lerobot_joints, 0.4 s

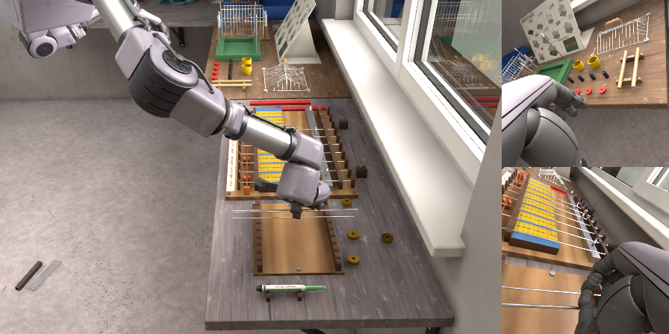R joints -25 63 70 134 -42 -82, 296 -576 53, 9 21 -97, 92 35 16, 0, tips 15 39 108, 21 50 110, 5 44 72, -11 40 64, -27 38 57. L joints 1 27 112 23 -75 10, 487 386 190, 0 0 -100, -100 0 0, 96, tips 15 12 123, 26 -105 124, 5 -106 125, -16 -106 122, -40 -102 103. Torso joints 571. Base. Camera -363 -1188 743, 54 65 -53, 76 -65 -1
{"right_j1.pos": -25.4, "right_j2.pos": 63.1, "right_j3.pos": 69.9, "right_j4.pos": 134.2, "right_j5.pos": -42.0, "right_j6.pos": -81.8, "right_grip.pos": 0, "right_thumb_x.pos": 15.3, "right_thumb_y.pos": 38.8, "right_thumb_z.pos": 108.2, "right_index_x.pos": 21.1, "right_index_y.pos": 50.1, "right_index_z.pos": 109.7, "right_middle_x.pos": 5.0, "right_middle_y.pos": 43.9, "right_middle_z.pos": 71.6, "right_ring_x.pos": -11.4, "right_ring_y.pos": 40.4, "right_ring_z.pos": 63.7, "right_little_x.pos": -27.1, "right_little_y.pos": 37.5, "right_little_z.pos": 57.4, "left_j1.pos": 1.5, "left_j2.pos": 27.1, "left_j3.pos": 112.0, "left_j4.pos": 22.7, "left_j5.pos": -74.6, "left_j6.pos": 10.0, "left_grip.pos": 100, "left_thumb_x.pos": 15.0, "left_thumb_y.pos": 12.0, "left_thumb_z.pos": 123.1, "left_index_x.pos": 25.9, "left_index_y.pos": -105.5, "left_index_z.pos": 124.4, "left_middle_x.pos": 5.0, "left_middle_y.pos": -106.2, "left_middle_z.pos": 125.3, "left_ring_x.pos": -16.1, "left_ring_y.pos": -106.3, "left_ring_z.pos": 121.7, "left_little_x.pos": -39.7, "left_little_y.pos": -102.0, "left_little_z.pos": 103.2, "t1.pos": 570.9, "forward.pos": 0.0, "left.pos": 0.0, "turn_left.pos": 0.0}

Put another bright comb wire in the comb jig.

{"right_j1.pos": -23.8, "right_j2.pos": 63.0, "right_j3.pos": 87.9, "right_j4.pos": 111.0, "right_j5.pos": -34.8, "right_j6.pos": -53.2, "right_grip.pos": 0, "right_thumb_x.pos": 16.2, "right_thumb_y.pos": 42.6, "right_thumb_z.pos": 106.7, "right_index_x.pos": 21.2, "right_index_y.pos": 46.8, "right_index_z.pos": 107.2, "right_middle_x.pos": 5.0, "right_middle_y.pos": 43.9, "right_middle_z.pos": 68.6, "right_ring_x.pos": -11.4, "right_ring_y.pos": 40.4, "right_ring_z.pos": 60.7, "right_little_x.pos": -27.1, "right_little_y.pos": 38.5, "right_little_z.pos": 54.5, "left_j1.pos": 1.5, "left_j2.pos": 27.0, "left_j3.pos": 112.1, "left_j4.pos": 22.6, "left_j5.pos": -74.6, "left_j6.pos": 10.0, "left_grip.pos": 100, "left_thumb_x.pos": 15.0, "left_thumb_y.pos": 12.0, "left_thumb_z.pos": 123.1, "left_index_x.pos": 25.9, "left_index_y.pos": -105.4, "left_index_z.pos": 124.4, "left_middle_x.pos": 5.0, "left_middle_y.pos": -106.2, "left_middle_z.pos": 125.3, "left_ring_x.pos": -16.1, "left_ring_y.pos": -106.3, "left_ring_z.pos": 121.7, "left_little_x.pos": -39.7, "left_little_y.pos": -102.0, "left_little_z.pos": 103.2, "t1.pos": 570.8, "forward.pos": -0.1, "left.pos": -0.1, "turn_left.pos": 0.0}
